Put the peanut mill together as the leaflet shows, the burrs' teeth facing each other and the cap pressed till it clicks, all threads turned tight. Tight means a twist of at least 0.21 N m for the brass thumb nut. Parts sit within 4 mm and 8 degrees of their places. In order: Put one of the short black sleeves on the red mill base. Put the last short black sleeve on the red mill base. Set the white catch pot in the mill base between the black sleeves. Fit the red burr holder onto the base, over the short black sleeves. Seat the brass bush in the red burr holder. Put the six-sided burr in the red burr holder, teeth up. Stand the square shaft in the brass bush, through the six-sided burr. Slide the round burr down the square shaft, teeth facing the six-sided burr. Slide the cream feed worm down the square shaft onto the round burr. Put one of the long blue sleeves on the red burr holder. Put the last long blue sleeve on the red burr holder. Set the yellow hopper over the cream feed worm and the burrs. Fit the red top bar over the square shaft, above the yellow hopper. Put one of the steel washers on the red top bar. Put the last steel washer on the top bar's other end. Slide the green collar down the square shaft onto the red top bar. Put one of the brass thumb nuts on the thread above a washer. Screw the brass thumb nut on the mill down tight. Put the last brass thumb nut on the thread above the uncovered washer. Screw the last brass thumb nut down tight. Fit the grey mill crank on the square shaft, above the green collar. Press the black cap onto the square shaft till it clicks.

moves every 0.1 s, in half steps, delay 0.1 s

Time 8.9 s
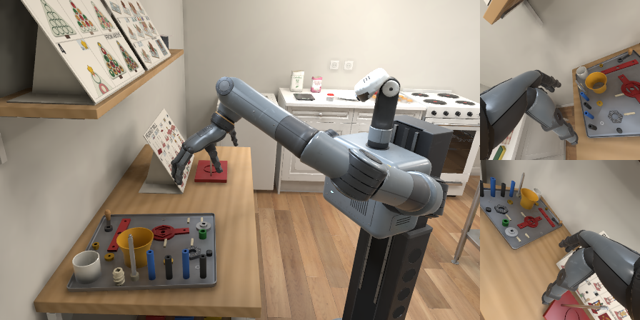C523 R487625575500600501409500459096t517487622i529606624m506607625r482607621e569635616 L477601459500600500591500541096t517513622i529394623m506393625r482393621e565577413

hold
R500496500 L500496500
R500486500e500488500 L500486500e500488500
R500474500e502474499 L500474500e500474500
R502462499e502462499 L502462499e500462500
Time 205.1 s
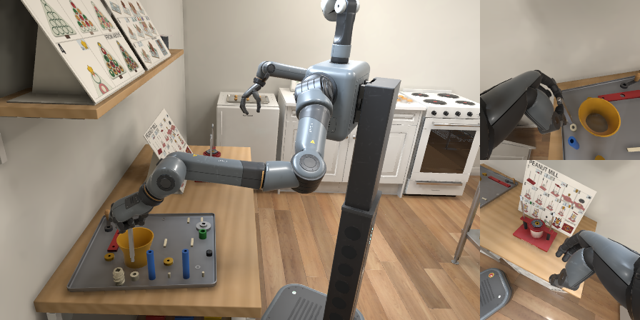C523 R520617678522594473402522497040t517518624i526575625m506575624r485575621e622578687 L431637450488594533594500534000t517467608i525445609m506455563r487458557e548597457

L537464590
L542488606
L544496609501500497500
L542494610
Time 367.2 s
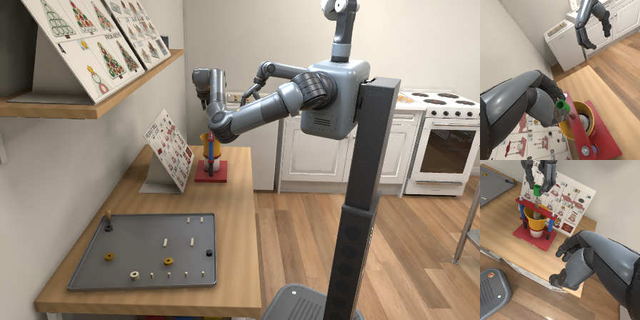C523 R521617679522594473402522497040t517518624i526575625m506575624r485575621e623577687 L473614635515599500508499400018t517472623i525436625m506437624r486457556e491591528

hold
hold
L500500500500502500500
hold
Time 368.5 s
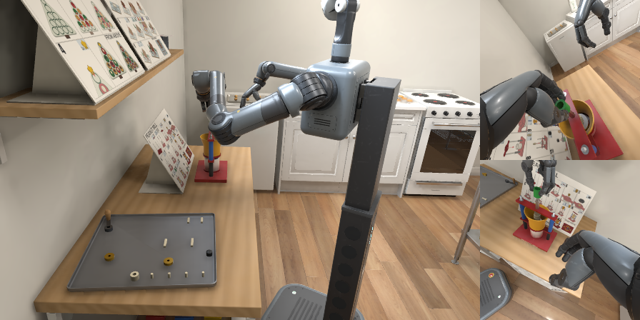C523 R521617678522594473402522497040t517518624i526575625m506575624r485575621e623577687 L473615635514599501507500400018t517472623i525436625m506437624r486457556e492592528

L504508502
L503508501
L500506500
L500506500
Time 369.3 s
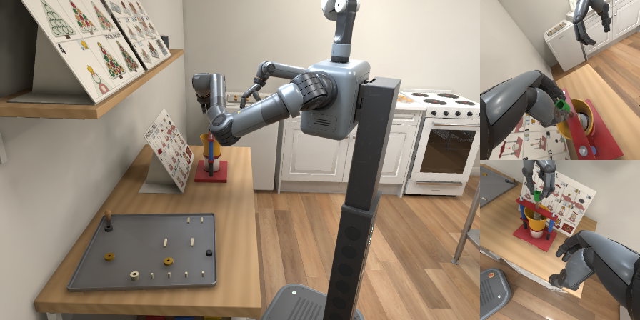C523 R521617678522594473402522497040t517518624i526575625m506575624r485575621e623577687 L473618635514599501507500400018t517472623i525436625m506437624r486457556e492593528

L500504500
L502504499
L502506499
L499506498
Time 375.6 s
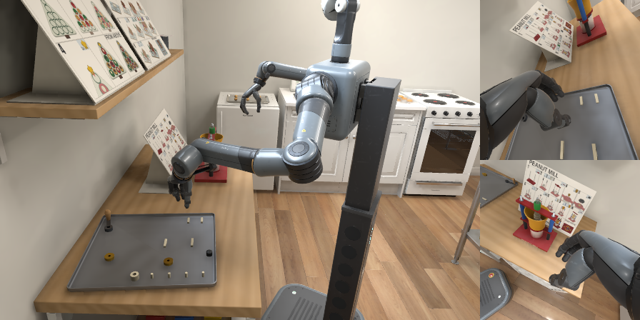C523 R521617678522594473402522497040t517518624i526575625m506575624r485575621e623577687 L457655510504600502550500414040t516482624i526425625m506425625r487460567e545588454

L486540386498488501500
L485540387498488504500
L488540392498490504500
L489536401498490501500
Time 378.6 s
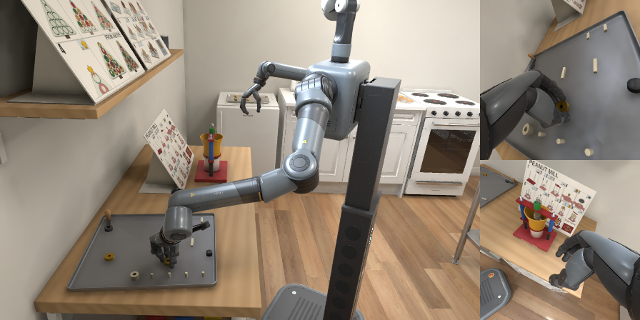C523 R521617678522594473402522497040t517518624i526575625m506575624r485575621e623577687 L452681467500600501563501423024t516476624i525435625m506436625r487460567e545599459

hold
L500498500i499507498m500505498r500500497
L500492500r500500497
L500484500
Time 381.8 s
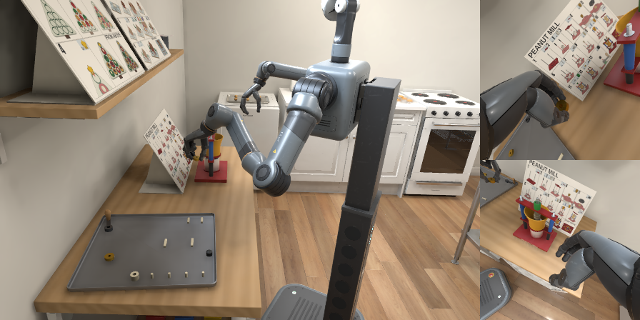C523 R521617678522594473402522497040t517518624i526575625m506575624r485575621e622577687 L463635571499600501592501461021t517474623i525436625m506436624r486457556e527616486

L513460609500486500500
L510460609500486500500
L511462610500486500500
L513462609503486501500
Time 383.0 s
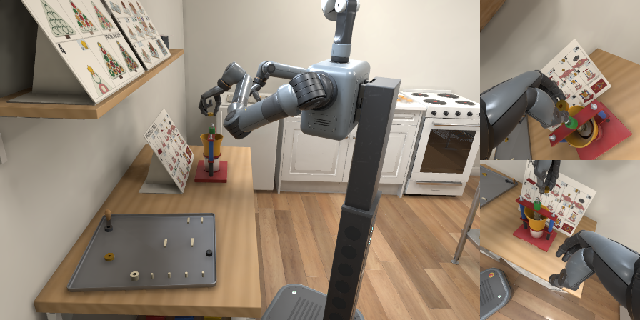C523 R521617678522594473402522497040t517518624i526575625m506575624r485575621e623577687 L471610644498600500600502494021t517474623i525436625m506436624r486457556e503594557

L503564531503496498500e488472507
L499568506e487492490
L497548495e493502488
L499526494
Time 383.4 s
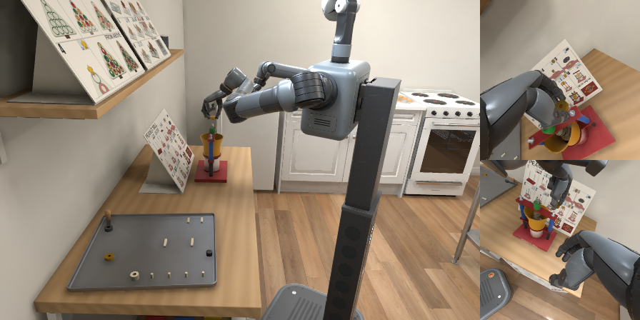C523 R521617679522594473402522497040t517518624i526575625m506575624r485575621e623578687 L472620654498600500600502499021t517474623i525436625m506436624r486457556e501584563

Lt501486497i499508498m500506498
Lt501489497i500506498m500505498
hold
L500500500
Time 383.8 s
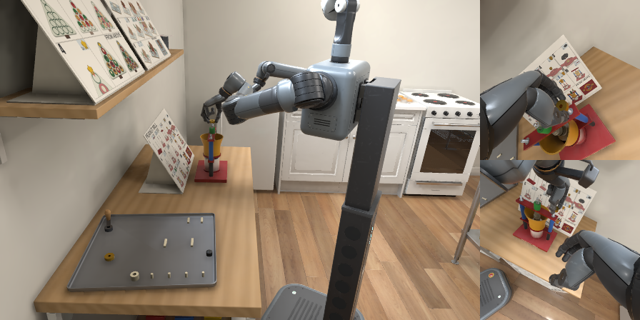C523 R521617678522594473402522497040t517518624i526575625m506575624r485575621e622577687 L472623653499600501600501499021t516474624i525436625m506436625r486457556e501585561

L502504499499500503500
L506506501
L504508502
L501506502
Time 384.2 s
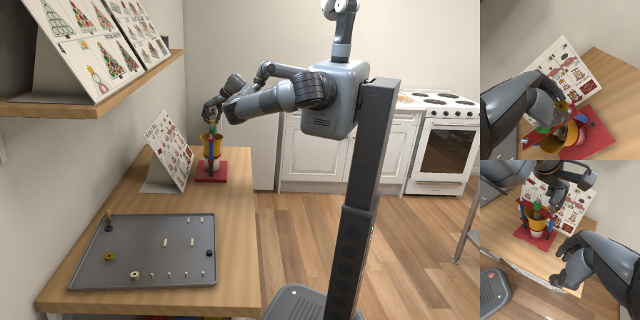C523 R520617678522594473402522497040t517518624i526575625m506575624r485575621e622577687 L472624654497600500600503499021t516474623i525436625m506436624r486457556e501585562

L500508500
L502510499
L502512499t501487497
L500510500t501488498
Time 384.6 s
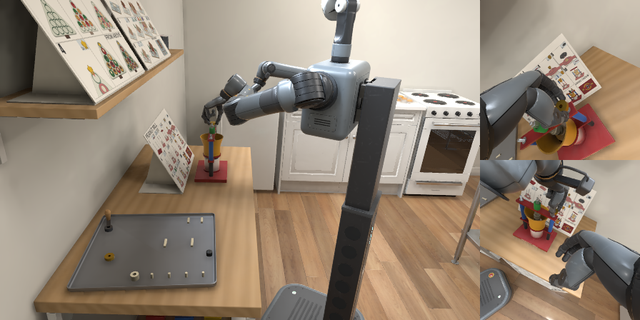C523 R521617678522594473402522497040t517518624i526575625m506575624r485575621e622577687 L472626654497600500600503499021t516474623i525436625m506436624r486457556e501586562

L500508500
L500506500
hold
L501502502
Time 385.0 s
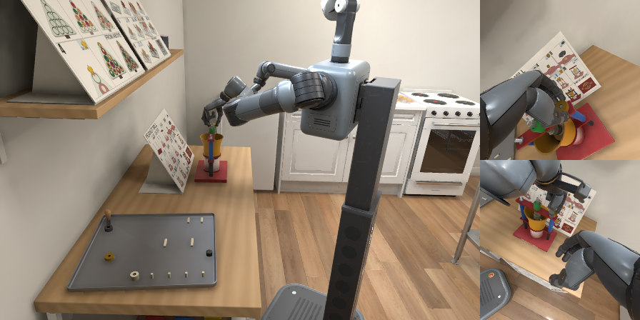C523 R521617678522594473402522497040t517518624i526575625m506575624r485575621e622577687 L472628654498600500600502499021t516474624i525436625m506436624r486457556e502587562

hold
L500500500t502487497i500507499
Lt502486496i499508498m500506497
hold
hold
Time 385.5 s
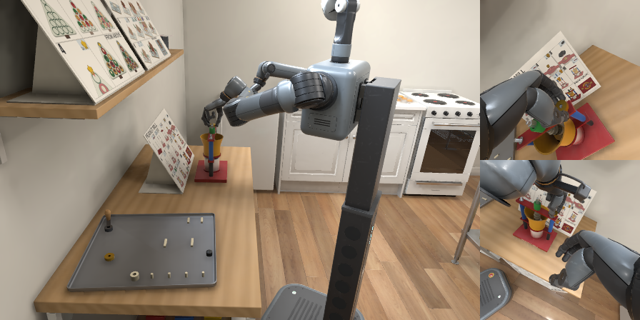C523 R521617678522594473402522497040t517518624i526575625m506575624r485575621e622577687 L472628654498600500600502499021t516473624i525436625m506436624r486457556e502587562

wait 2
L501500502499512498500t502488497i500506498m500506498
L501500502498528497500t502487497i500507498
L500500500499544498500
L501500502499560498500t502485497i499508498m500507498
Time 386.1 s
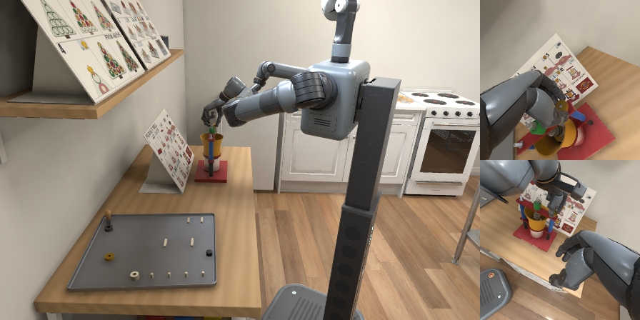C523 R521617678522594473402522497040t517518624i526575625m506575624r485575621e622577687 L472628654499600500599501489021t516474623i525436625m506435624r486457556e500587559

L501500502499576498500t502487497i499507498m500506498
L501502502502590499500e464490433
L503502501502596499500t502486496
L503500501500596500500t502484496i499508498m500507498
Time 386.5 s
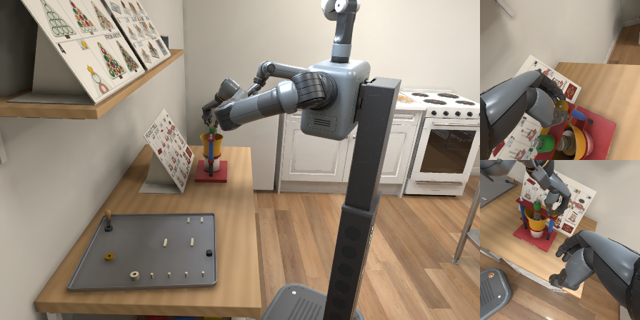C523 R521617678522594473402522497040t517518624i526575625m506575624r485575621e622577687 L472628654499600500578500437021t516474624i525437625m506436624r486457556e493587547

L503502501499596498500t502482495i499509497m500508497
L503502501499594498500i499510497m500509497
L502502499500592500500
L502500499500590500500t502481495
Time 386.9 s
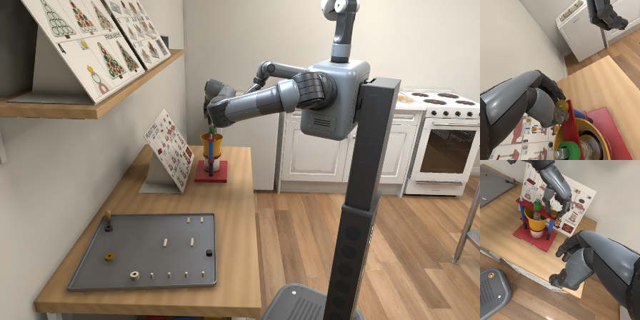C523 R520617678522594473402522497040t517518624i526575625m506575624r485575621e622577687 L473628654499600499516499401020t516473623i525437625m506436624r486457556e489581541

L500500500499590498500
L500500500499592498500
L502500499500584500500
L503500501500568500500
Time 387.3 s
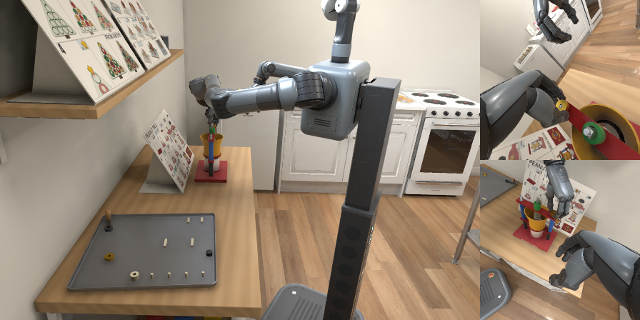C523 R521617678522594473402522497040t517518624i526575625m506575624r485575621e623577687 L473628653500600500450500414020t517474624i525437625m506436624r486457556e491576552

L503500501499546498500
L503500501498522501500
L503500501498506501500
hold
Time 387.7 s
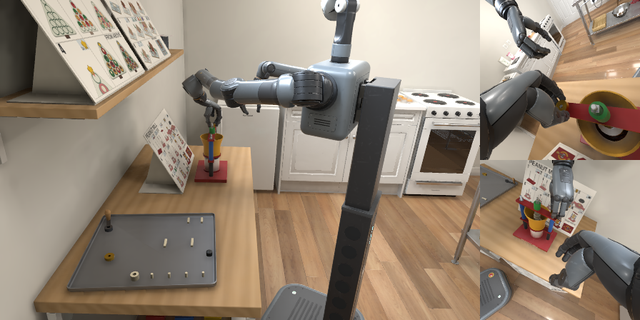C523 R521617678522594473402522497040t517518624i526575625m506575624r485575621e622577687 L473628653500600501423501437020t517474624i525437625m506437624r486457556e499570567

hold
L503498501498490501500t501489498i500505499m500504499
L503498501498478501500t500499500i500501500m500501500
L500498500500460500500t500501500i500499500m500499500
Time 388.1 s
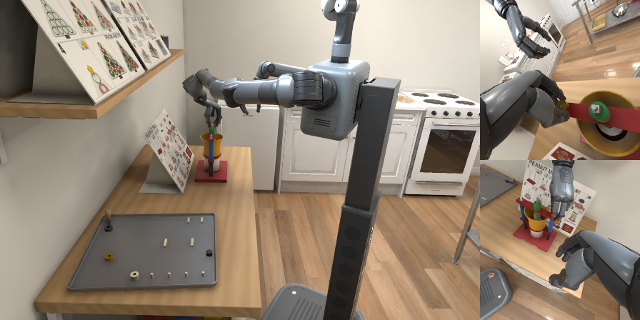C523 R520617678522594473402522497040t517518624i526575625m506575624r485575621e622577687 L473628653500600500424500435021t517474624i525437625m506437624r486457556e498571566

L500498500500442500500t500501500i500498500m500498500e461522421
L499500498500424500500t501501500i500497500m500497500
L499502498500414500500t501501500i500497500m500497500
L502502499503408501500t501502500e485526437
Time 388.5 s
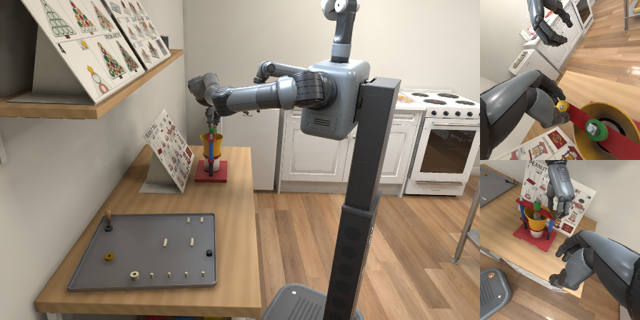C523 R521617678522594473402522497040t517518624i526575625m506575624r485575621e623577687 L473628654499600499458499409026t516477624i525435625m506435625r486457556e490575550

L501500502503410501500
L501500502502408499500t500499500i500498500m500498500r500501503
L499500503501404502500r500501505
L498502501501400502500r500501505
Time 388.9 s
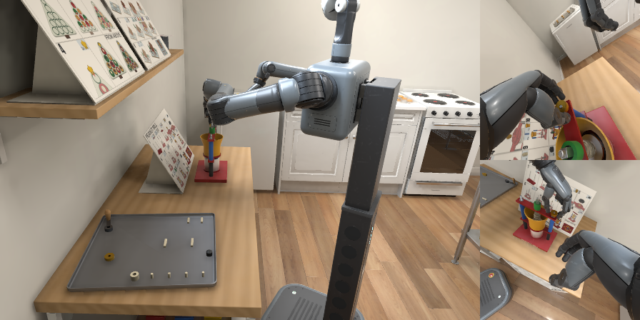C523 R521617678522594473402522497040t517518624i526575625m506575624r485575621e623577687 L473628654500600500526500403029t517478624i525432625m506432625r486457557e489580540

L497500502501400502500r500501505
L496500500498400501500t500499500r500501505
L497500499498400501500r500501504e536506574
L499500498498412501500r500501503
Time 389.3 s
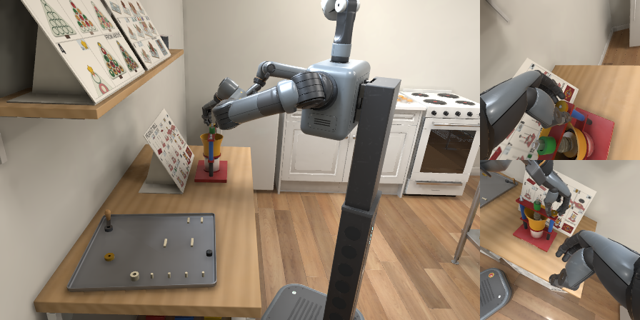C523 R521617678522594473402522497040t517518624i526575625m506575624r485575621e622577687 L473628654501600500585500447029t517477624i526431625m506431625r487459563e494586549

L499500498497430502500
L499500498497456502500
L499500498498482501500
hold
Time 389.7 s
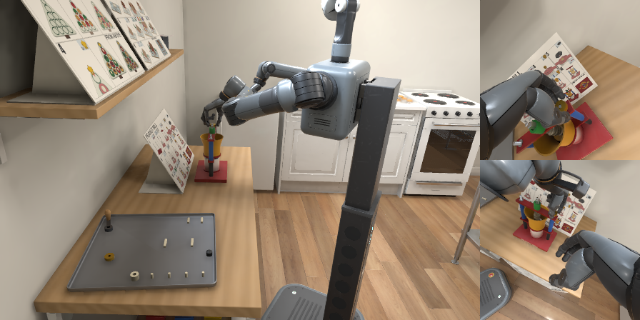C523 R521617679522594473402522497040t517518624i526575625m506575624r485575621e622577687 L473628654500600500600500496028t517476624i526431625m506431625r487460566e501586561

hold
L500500496498502501500t499497500i500502500m500501500
L500500496498506501500t499493500i499506500m500505500
L499500498498512501500
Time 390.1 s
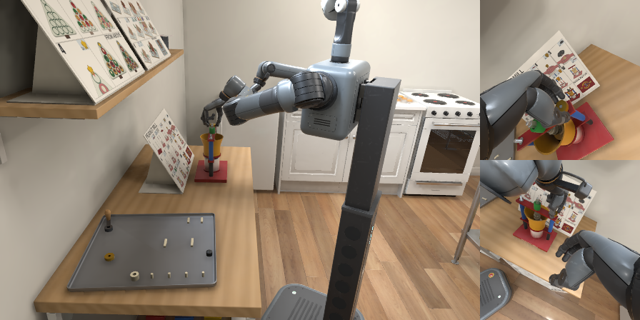C523 R520617678522594473402522497040t517518624i526575625m506575624r485575621e623577687 L472628654499600500600501498028t517476624i525431625m506431625r487460566e501586562

L498500497500518500500t500499499i499506500m500505500
L498500497500528500500t500493498i500503499m500501499
L499500498499544498500t501486496i500505498m500504498r500500498
L499500498499568498500t501478494i499508497m500506497r500500497e465494444
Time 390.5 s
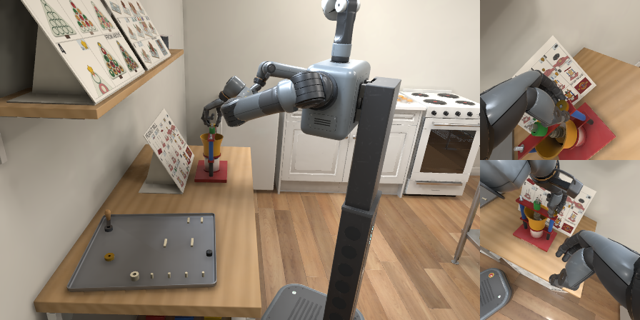C523 R521617679522594473402522497040t517518624i526575625m506575624r485575621e623577687 L472628654499600499599501483023t517475624i525436625m506435625r487460566e499587558

L499500498499590498500t501477493i499509497m500508497
L499500498500602500500r500500497
L499500498502604499500t501479494r500500497
L499500498501602497500e476468461
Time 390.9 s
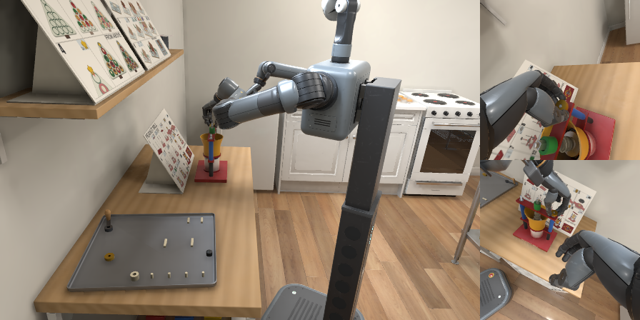C523 R521617678522594473402522497040t517518624i526575625m506575624r485575621e623577687 L473628654499600499570500429020t517472624i525436625m506435624r487460563e492585545

L499500498501598497500r500500497
L499500498501594497500
L497500499499590498500
L497500499499590498500i499510497m500509497r500499498
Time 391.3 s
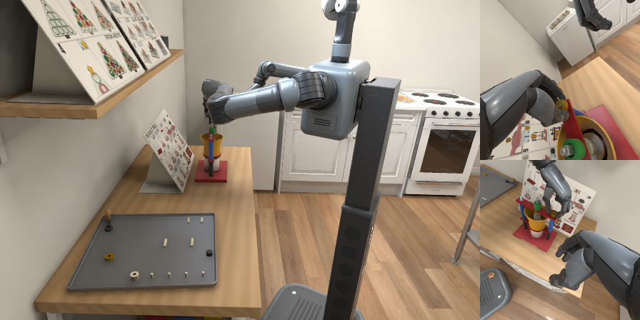C523 R521617678522594473402522497040t517518624i526575625m506575624r485575621e622577687 L473628653500600499503499400020t517472624i525435625m506435624r487460560e488578541

L497498499501592497500
L498498501502586499500
L500498500502574499500r500499499
L502498499499554498500
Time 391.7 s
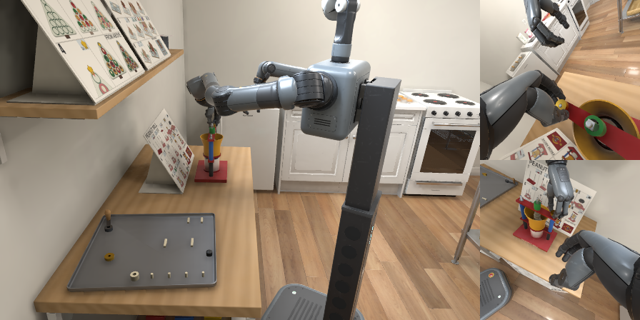C523 R521617678522594473402522497040t517518624i526575625m506575624r485575621e623577687 L473628653500600500440499420020t517472624i525435625m506435624r487459558e493574555

L503498501499528498500
hold
hold
hold
